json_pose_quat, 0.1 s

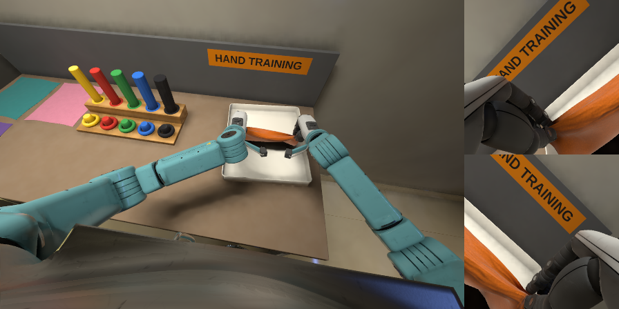R 564 -160 908, 40 3 -92, 91 7 40, 2, tips 13 32 124, 21 45 124, 4 53 124. L 549 45 908, 40 3 -92, -91 -7 -40, 0, tips 19 -46 123, 21 -59 126, 5 -46 123. Base. Head 9 57. Camera 116 10 1413, 53 8 -84, 15 -99 0
{"right": {"position": [0.564, -0.160, 0.908], "rotation": [0.138, 0.665, 0.718, 0.150], "gripper": 0.002, "thumb": [0.013, 0.032, 0.124], "index": [0.021, 0.045, 0.124], "middle": [0.004, 0.053, 0.124]}, "left": {"position": [0.549, 0.045, 0.908], "rotation": [0.148, -0.718, 0.665, -0.140], "gripper": 0.000, "thumb": [0.019, -0.046, 0.123], "index": [0.021, -0.059, 0.126], "middle": [0.005, -0.046, 0.123]}, "base": [0.000, 0.000, 0.000], "head": [0.149, 1.001]}

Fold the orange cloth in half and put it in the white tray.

{"right": {"position": [0.552, -0.161, 0.901], "rotation": [0.143, 0.664, 0.717, 0.157], "gripper": 0.000, "thumb": [0.016, 0.039, 0.122], "index": [0.020, 0.042, 0.122]}, "left": {"position": [0.537, 0.044, 0.901], "rotation": [0.157, -0.716, 0.665, -0.142], "thumb": [0.016, -0.051, 0.120], "index": [0.021, -0.048, 0.122], "middle": [0.005, -0.047, 0.123]}, "head": [0.147, 1.001]}
